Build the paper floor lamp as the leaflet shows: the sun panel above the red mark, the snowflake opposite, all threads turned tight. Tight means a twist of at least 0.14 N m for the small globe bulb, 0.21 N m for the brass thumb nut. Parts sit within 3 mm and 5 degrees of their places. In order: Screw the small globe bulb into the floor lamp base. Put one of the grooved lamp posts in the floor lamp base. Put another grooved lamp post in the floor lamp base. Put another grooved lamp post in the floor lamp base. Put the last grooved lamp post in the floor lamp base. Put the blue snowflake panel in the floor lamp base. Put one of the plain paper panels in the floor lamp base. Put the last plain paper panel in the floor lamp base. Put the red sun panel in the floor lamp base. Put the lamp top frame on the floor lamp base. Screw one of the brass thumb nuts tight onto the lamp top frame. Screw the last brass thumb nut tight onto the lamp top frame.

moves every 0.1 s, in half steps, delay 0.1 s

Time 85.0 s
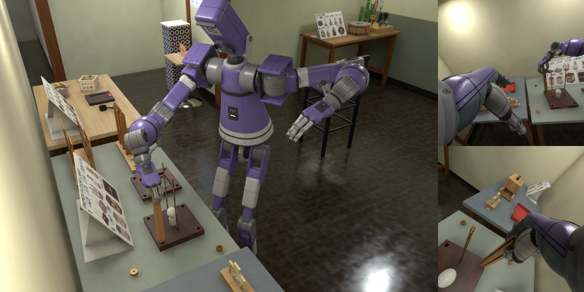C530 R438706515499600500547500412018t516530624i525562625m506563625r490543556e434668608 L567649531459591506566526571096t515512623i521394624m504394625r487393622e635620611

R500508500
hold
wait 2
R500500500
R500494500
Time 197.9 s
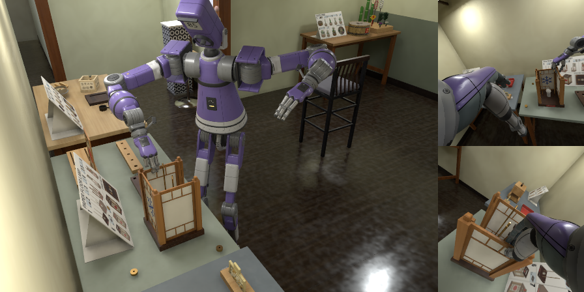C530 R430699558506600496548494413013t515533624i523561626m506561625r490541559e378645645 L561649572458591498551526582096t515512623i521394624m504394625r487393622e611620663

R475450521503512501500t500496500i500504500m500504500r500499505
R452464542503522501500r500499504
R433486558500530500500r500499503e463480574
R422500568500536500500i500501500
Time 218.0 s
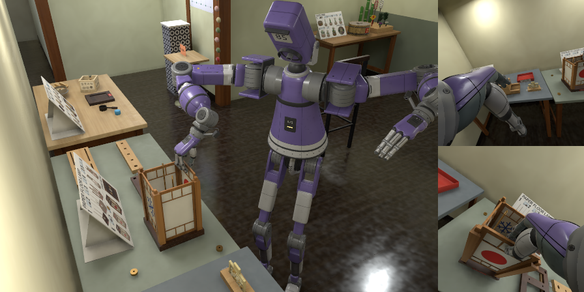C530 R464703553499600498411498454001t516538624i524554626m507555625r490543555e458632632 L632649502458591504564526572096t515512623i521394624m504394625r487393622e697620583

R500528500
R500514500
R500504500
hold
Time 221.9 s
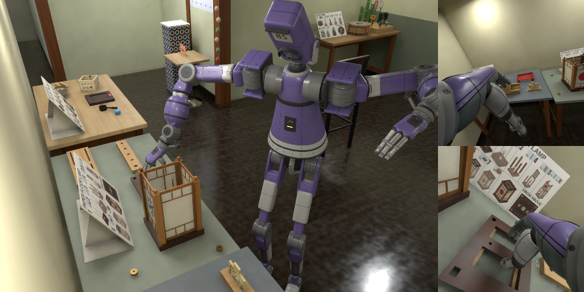C530 R418751617501600500413501452055t514512624i524582626m506582625r490540566e464641663 L632649502458591504564526572096t515512623i521394624m504394625r487393622e697620583

R498500501
hold
hold
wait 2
R500516500t501502500i500498500m500498500
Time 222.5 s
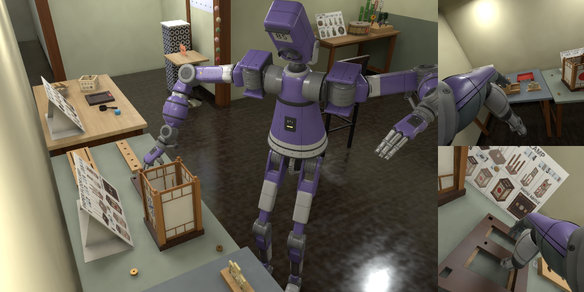C530 R416751618500600500412501452056t514511624i524582626m506582625r490540566e464642663 L632649502458591505564526572096t515512623i521394624m504394625r487393622e697620583

R500532500t501507500
R500544500t501503500
R498544501t500503500i500498500m500498500
R500544500t500511499i499493499m500494499r500500498
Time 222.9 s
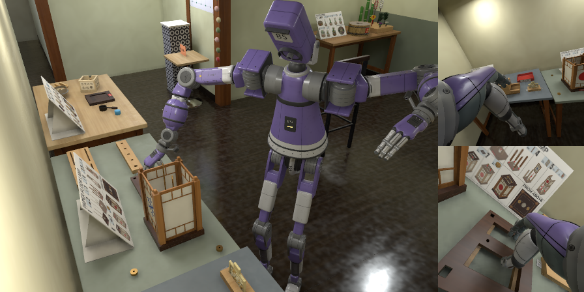C530 R416757618501600500413501452050t515515624i524581626m506581625r490540566e463645659 L632649502458591505564526572096t515512623i521394624m504394625r487393622e697620583

R500536500t500504500i500495500m500495500r500500501
R500524500t500504500i500495500m500495500r500500501
Rt500502500i500496500m500496500r500500501
Ri500495500m500496500
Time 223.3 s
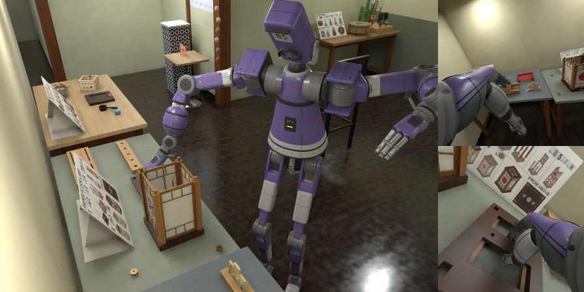C530 R416765618501600500412501452039t515521624i524575625m506575625r490540566e463651655 L632649502458591505564526572096t515512623i521394624m504394625r487393622e697620583

Rt500503500i500495500m500496500
Rt500503500i500495500m500496500
Rt500503500i500495500m500496500
Rt500499500i500495500m500496500
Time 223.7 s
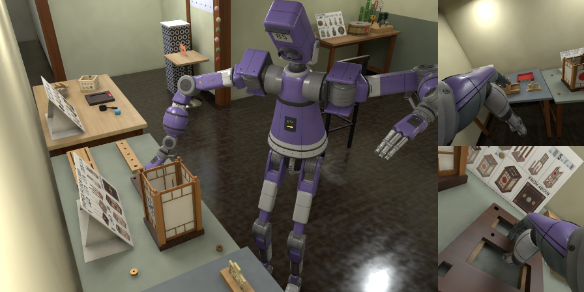C530 R416765618500600500412500452031t515524624i524569625m506571625r490540566e463651655 L632649502458591505564526572096t515512623i521394624m504394625r487393622e697620583

R500500500498498501500i500500499m500496500
Rt500506499i499496499m500498499
R501500502500500500500t501519496i499492498m500495498r500500497
R500496500t502529491i498487496m499490496
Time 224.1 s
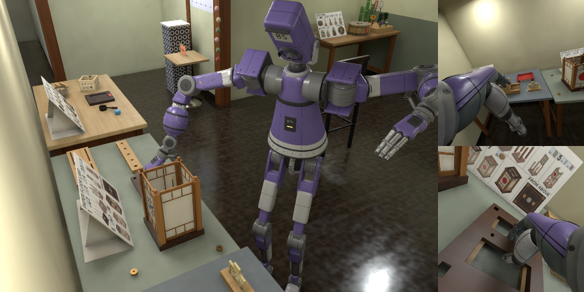C530 R416765618500600500413500451030t515523624i524568625m506567625r490540566e463652655 L632649502458591505564526572096t515512623i521394624m504394625r487393622e697620583

R500492500t503529491i498486496m499489496r500500497
R500486500t503528490i498484495m499487495r500500497
R500480500r500500497
R500474500
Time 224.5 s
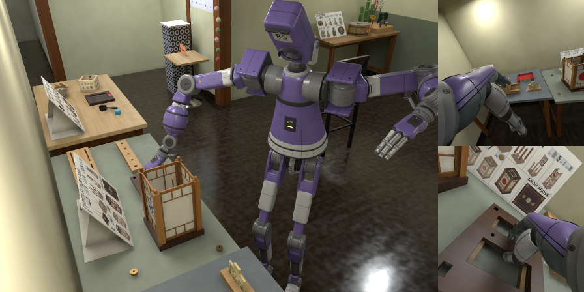C530 R416763618500600500413500451026t515526624i523567625m506567625r490540562e463649656 L632649502458591505564526572096t515512623i521394624m504394625r487393622e697620583

R500468500r500500497
R500464500
R500468500
R500480500r500501498
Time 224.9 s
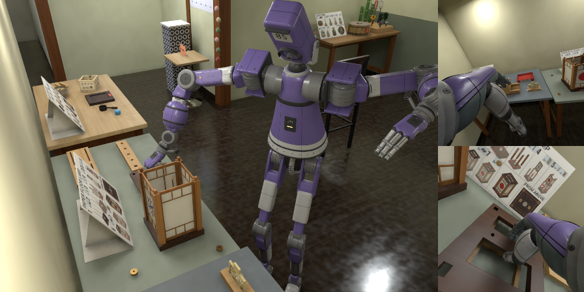C530 R416756618500600500413500451026t515526624i524567625m506568625r490540559e463644660 L632649502458591504564526572096t515512623i521394624m504394625r487393622e697620583

hold
hold
Rr500501499
R502494499
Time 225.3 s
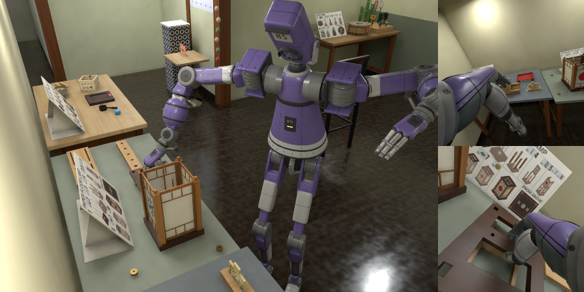C530 R416755618500600500413500451026t515526624i524567625m506568625r490541557e464644661 L632649502458591505564526572096t515512623i521394624m504394625r487393622e697620583

R504472494
R503446487
R506420481
R510402475
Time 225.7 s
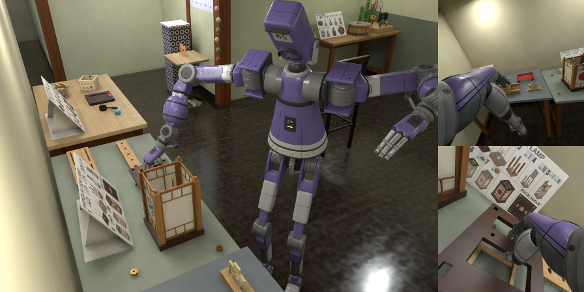C530 R416749617500600500413500451026t515526624i524567625m506568625r490542556e465641664 L632649502458591505564526572096t515512623i521394624m504394625r487393622e697620583

R513396473500500500500
R513388471
R512392474
R513388471
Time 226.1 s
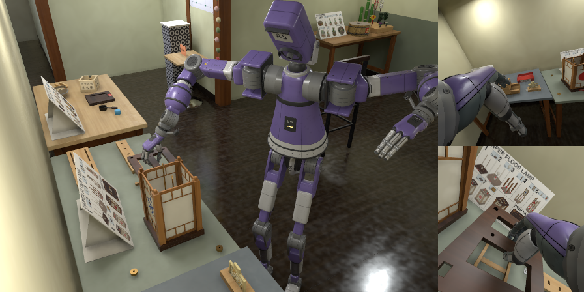C530 R419727611500600500412499452026t515526624i524567625m506567625r490542556e471635677 L632649502458591505564526572096t515512623i521394624m504394625r487393622e697620583

R512392470
R513394467
R515396459
R518400451
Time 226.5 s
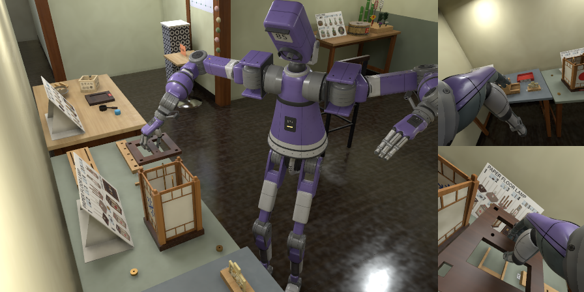C530 R422703605500600500412500452026t515526624i524567625m506567625r490542556e475632682 L632649502458591505564526572096t515512623i521394624m504394625r487393622e697620583

R523408439
R529422428
R534444412
R540466400
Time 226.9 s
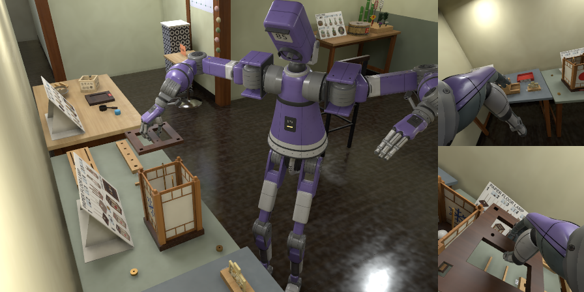C530 R428682590500600500412500452026t515526624i524567625m506567625r490542556e469632674 L632649502459591505564526572096t515512623i521394624m504394625r487393622e697620583

R541484395
R544496395
R544502395498500501500
R543504398
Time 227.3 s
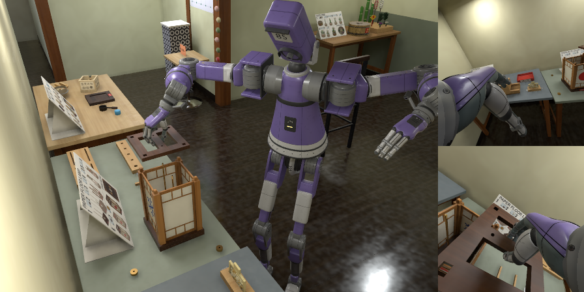C530 R435680571500600500412500452026t515526624i524567625m506567625r490542556e462634659 L632649502459591505564526572096t515512623i521394624m504394625r487393622e697620583

R541508399
R539512407e490506404
R530524429e496506428
R519534457e500510455
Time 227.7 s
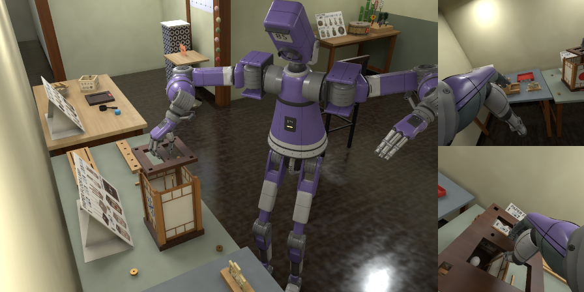C530 R445682547500600499412499452026t515526624i524567625m506567625r490542556e458636634 L632649502459591505564526572096t515512623i521394624m504394625r487393622e697620583

R507536483
R502524495
R501516502
hold
